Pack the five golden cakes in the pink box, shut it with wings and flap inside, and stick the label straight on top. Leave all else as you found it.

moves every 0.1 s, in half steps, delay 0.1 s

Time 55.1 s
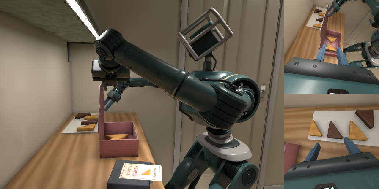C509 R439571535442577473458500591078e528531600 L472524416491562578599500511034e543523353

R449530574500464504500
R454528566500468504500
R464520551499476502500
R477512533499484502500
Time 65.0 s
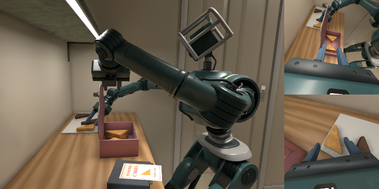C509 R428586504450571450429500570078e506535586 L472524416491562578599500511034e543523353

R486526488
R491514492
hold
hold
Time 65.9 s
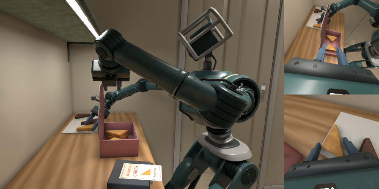C509 R426590502450571450429500570072e503537583 L472524416491562578599500511034e543523353

hold
R500500500500500500497
hold
R500500500500500500497
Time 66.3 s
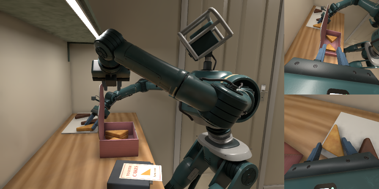C509 R426590502450571450429500570066e503537583 L472524416491562578599500511034e543523353

hold
R500500500500500500497
hold
R500496500
R500482500
R501464503
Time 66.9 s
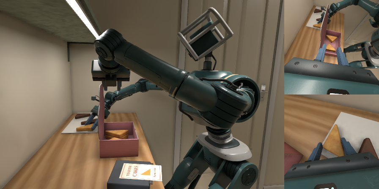C509 R426590502450571450429500570062e503537583 L472524416491562578599500511034e543523353

R497446510500504500497
R495436520500510500500
R497444533500522500500e514476515
R510462540500532500500
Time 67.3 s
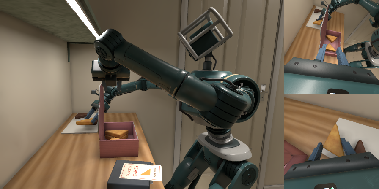C509 R425580504448571452431500573060e505535585 L472524416491562578599500511034e543523353

R546474533500534500500
R581480519500530500497
R603482505500524500500
R608486492500520500500
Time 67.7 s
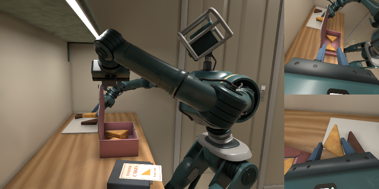C509 R434573511439571465449500586059e512532591 L472524416491562578599500511034e543523353

R604490474500518500500
R599492455500518500500
R587494436501518498500e434494454
R571496419501520498497
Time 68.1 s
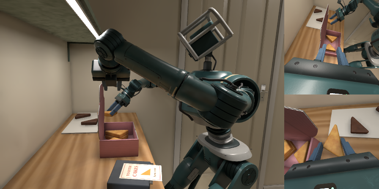C509 R456570506434570473462500593058e514532592 L472524416491562578599500511034e543523353

R553496406500522500500
R541498399500520500500
R530500398500518500500e406498345
R522500404501516498500e432494353
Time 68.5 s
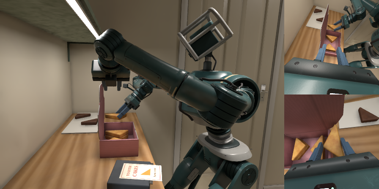C509 R468569487431570483476500597057e492532569 L472524416491562578599500511034e543523353

R515500426501512498500e460484388
R511498449498508499500e480478426
R505500475e493482464
R500500491500502500497e497490485
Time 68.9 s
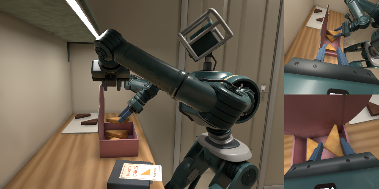C509 R471569471430571490486500599057e481529545 L472524416491562578599500511034e543523353

R500502500500500500500
hold
hold
hold
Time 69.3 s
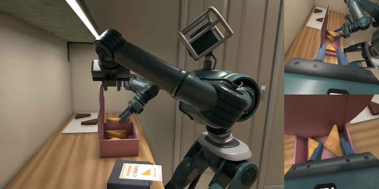C509 R472569470430571491487500599056e481528544 L472525416491562578599500511034e543522353

R498498499 B499500500
R495498497 L497500498 B498501499
R491500495500498500500 L494500494500498500500 B496501497
R487500490 L492500491 B494502494
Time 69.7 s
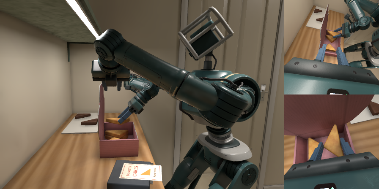C509 R472569469430571491487500599055e482528544 L472524416491562578599500511034e543522353

R485500489500498500500 L490498490500496500500 B491502493
R482498487500496500500 L488498489 B490503492
R478498485500496500500 L485500487500496500500 B488504491
R475500483500496500500 L481500485500496500500 B487504489
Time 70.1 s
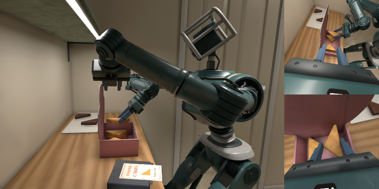C509 R472569469430571491486500599055e486528545 L472524416491562578599500511034e544522355

R473500482500494500497 L482500483500496500500 B486504488
R471500481499494502500 L483498481500494500500 B486505488
R470500480499496502500 L479500481500494500500 B485505487
R471500479500494500500 L478502478500494500500 B484505487
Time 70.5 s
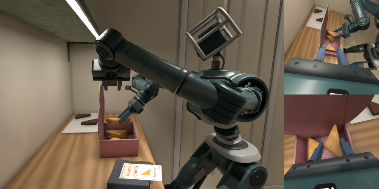C509 R471569470430571490486500599054e495528548 L472524416491562578599500511034e545522357

R470498480500494500500 L479500481500494500500 B484505487
R471498481500496500500 L482498483 B485505488
R472498480500496500500 L480500482502496501500 B486504488
R475500483500494500500 L482502483500494500500 B487504489
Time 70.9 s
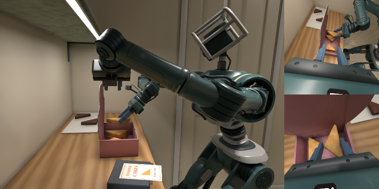C509 R472569469430571491487500599054e504528549 L473524416492562578599500511034e545521359

R477500487 L485500487 B488504490
R480500486499496502500 L486498488499496502500 B489503491
R484498488 L488500489 B491503493
R486500492500498500500 L491500492500498500500 B493502494
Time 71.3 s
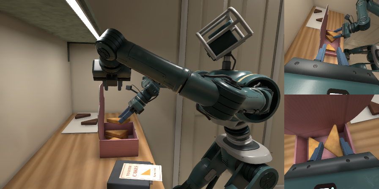C509 R472569470430570491486500599054e511528549 L473524416491562578599500511034e546520362

R490500494e499492497 L494500494 B496501496
L496502495500498500500 B498501498
R498498499
hold
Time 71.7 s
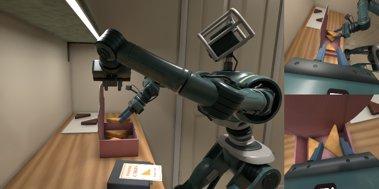C509 R472569470430571491487500599054e514528549 L473524416491562578599500511034e547521363

L500500500
hold
hold
L500500500
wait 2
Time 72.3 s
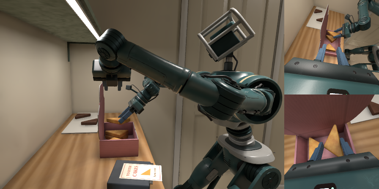C509 R472569469430571491487500599054e514527549 L473524416491562578599500511034e547521362

R496514500500504500500
R492528498500510500500
R490540497500512500500
R490542497500512500500
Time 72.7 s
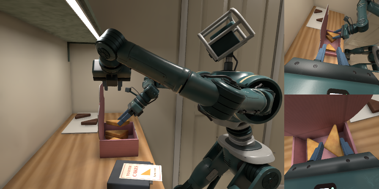C509 R471573469430571494491500600054e513529548 L473524416491562578599500511034e547521362

R493536501500508500500
R497526501498504499518
R500512500
R501504498500500500500
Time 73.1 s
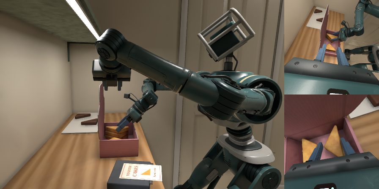C509 R470580469430571497496500600063e513533545 L473524416491562578599500511034e547521362

hold
R500498500
R502484501
R505466503500498500497
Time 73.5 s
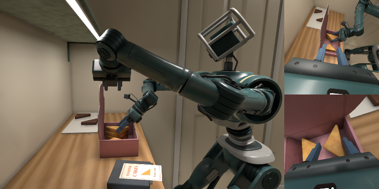C509 R470580469430571498496500600072e513533545 L473524416491562578599500511034e547521362

R507450511500492500500
R507444520503486499500
R505452528504476498497
R504464530504466498500e524476564
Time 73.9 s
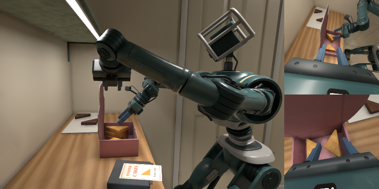C509 R471569472430571493489499599066e514529549 L473524416491562578599500511034e547521362

R502470533502462497497e531480575
R501472535504462498500
R498474536504462498497
R496474535504462498500
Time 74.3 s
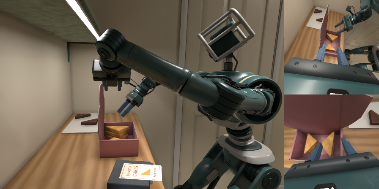C509 R472563479436573476462497593060e520525564 L473524416491562578599500511034e547521363

R490472534503464495497
R486472533505462496500
R483472530504462498497
R483476525504462498500
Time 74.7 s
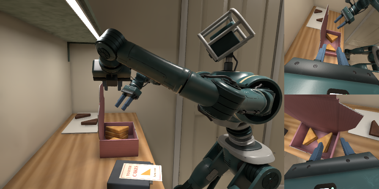C509 R469557486446575462439496579054e527524575 L473524416491562578599500511034e547521363

R482476524504462498497
R477476524504462498500
R475476525504462498497e502492501
R473474524504462498500e493496492 L497500501
